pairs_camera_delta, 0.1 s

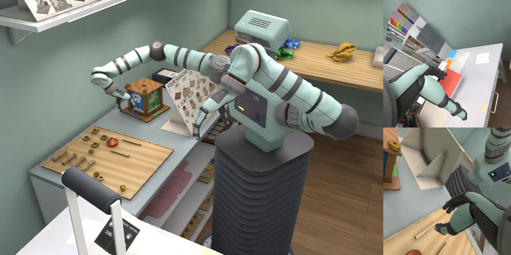R -310 -83 1686, 0 84 55, 100 3 -5, 35, tips 12 15 104, 20 64 106, 6 63 105. L 53 2 946, 0 83 55, 83 -30 46, 81, tips 13 10 103, 18 -89 104, 3 -90 105. Base. Camera 1036, 0 -83 -55

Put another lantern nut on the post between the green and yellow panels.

R: position x=-4 y=+15 z=-13 rotation rx=+0.0 ry=-14.1 rz=-9.4 grip=-1 thumb thumb_x=+0 thumb_y=+0 thumb_z=+0 middle middle_x=+0 middle_y=+0 middle_z=+0 | L: position x=+0 y=+0 z=+0 rotation rx=+0.0 ry=+0.0 rz=+0.1 | base forward=+0 left=+0 turn_left=+0.0
